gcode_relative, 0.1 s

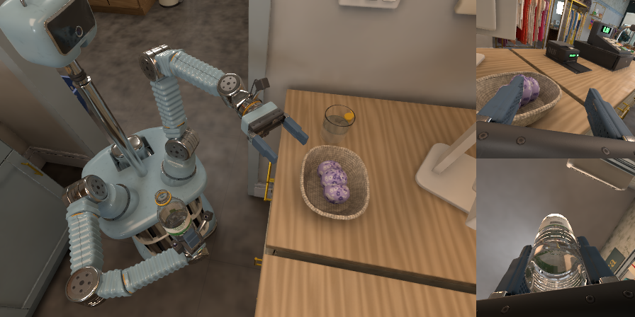R 480 40 932, 0 0 100, -98 -22 0, 58. L 507 336 1048, 100 3 -5, 4 -100 4, 84. Camera 744 52 1542, -47 29 -83, 56 83 -3

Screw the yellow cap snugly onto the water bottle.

T1 G91 G1 X0.0 Y0.0 Z0.0 A0.0 B0.0 C0.0 S52.7
T2 G91 G1 X10.0 Y11.5 Z-1.7 A0.0 B2.6 C0.7 S84.4
